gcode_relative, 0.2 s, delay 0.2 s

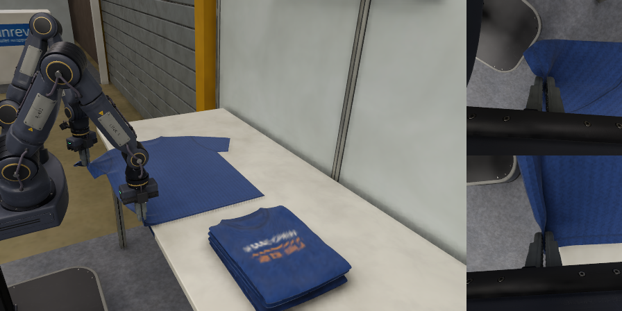R 368 -323 31, 0 0 -100, 100 0 0, 4. L 269 141 35, 0 0 -100, 85 53 0, 5. Base. Camera 146 -1305 733, 44 78 -44, 88 -48 3

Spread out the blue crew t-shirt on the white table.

T1 G91 G1 X2.1 Y0.0 Z6.5 A0.0 B0.0 C0.0 S3.9
T2 G91 G1 X5.5 Y0.4 Z16.9 A0.0 B0.0 C-2.5 S4.2
